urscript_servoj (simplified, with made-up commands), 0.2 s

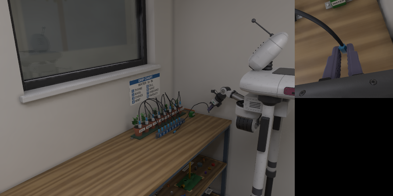R joints 97 79 -74 84 84 -69 -12, 690 -499 968, 59 -5 -81, -8 -100 0, 13. Torso joints 646. Base. Camera -129 1343 1660, 60 -75 -28, -78 -62 -3
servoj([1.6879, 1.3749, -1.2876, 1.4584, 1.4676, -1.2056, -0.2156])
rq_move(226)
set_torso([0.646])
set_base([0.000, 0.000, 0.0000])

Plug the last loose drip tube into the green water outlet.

servoj([1.5375, 1.3630, -1.2555, 1.2669, 1.4948, -1.1160, -0.3338])
rq_move(255)
